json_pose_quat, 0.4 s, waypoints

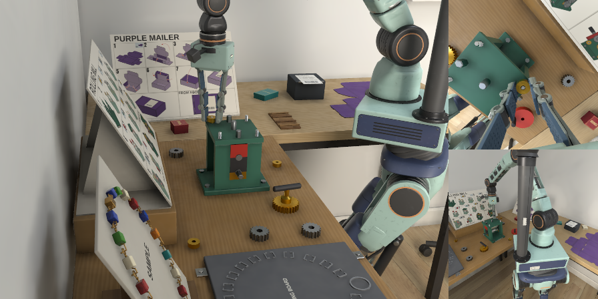R 431 312 175, -1 0 -100, 99 13 -1, 24. Base. Camera -116 1446 633, 37 -83 -41, -91 -42 3
{"arm": {"position": [0.431, 0.312, 0.175], "rotation": [0.002, -0.658, -0.753, 0.003], "gripper": 0.024}, "base": [0.000, 0.000, 0.000]}

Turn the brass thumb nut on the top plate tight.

{"arm": {"position": [0.431, 0.313, 0.175], "rotation": [0.006, -0.918, -0.396, -0.001], "gripper": 0.019}}
